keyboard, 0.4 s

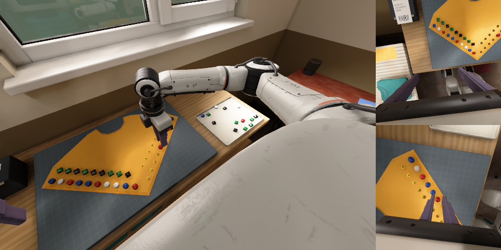R -102 463 319, 0 100 1, 60 0 -80, 24. L -346 283 -2, 0 100 0, 80 0 60, 128. Base. Camera 1324, 0 76 65, 100 0 0

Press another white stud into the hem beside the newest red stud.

R> d67 r10 w45 z4
